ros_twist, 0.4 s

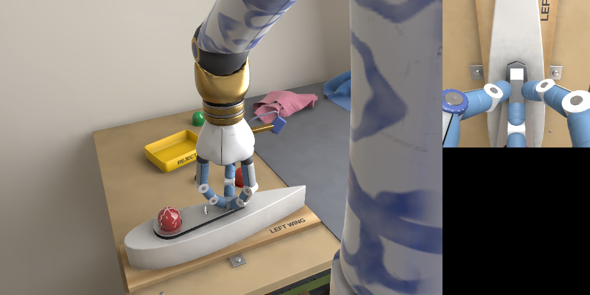R 393 -1 926, 0 0 -100, -87 50 0, 10, tips 0 -13 146, 12 8 147, -10 6 146. Base. Camera -39 167 1306, 80 -30 -52, -38 -92 -5

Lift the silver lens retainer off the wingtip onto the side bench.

twist: {linear: {x: 0.000, y: 0.000, z: 0.047}, angular: {x: 0.00, y: 0.00, z: 0.00}}
gripper: {position: 0.000}
thumb: {thumb_x: 0.000, thumb_y: -0.003, thumb_z: 0.002}
index: {index_x: 0.000, index_y: 0.000, index_z: 0.000}
middle: {middle_x: 0.000, middle_y: 0.000, middle_z: 0.000}
cmd_vel: {linear: {x: 0.000, y: 0.000}, angular: {z: 0.000}}
